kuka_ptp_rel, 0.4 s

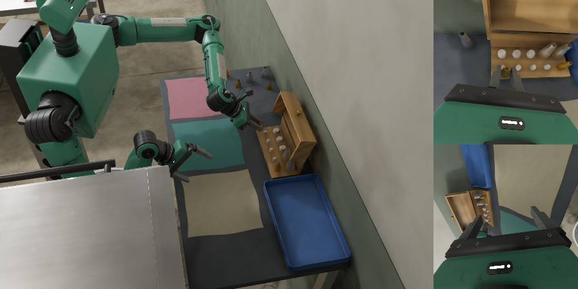R joints 21 14 -8 140 -156 109 -89, 528 -196 993, 68 24 -69, -60 -36 -71, 110. L joints 82 28 -94 102 32 -83 91, 709 96 926, 73 14 -67, 17 -98 -2, 21. Torso joints 608. Base. Camera 750 -1061 2126, -12 65 -75, 99 17 0

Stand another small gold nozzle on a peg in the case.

L: PTP_REL {A1 -0.04, A2 -11.63, A3 0.76, A4 -12.88, A5 0.62, A6 0.21, A7 -0.74}
L: GRIP(17.4)
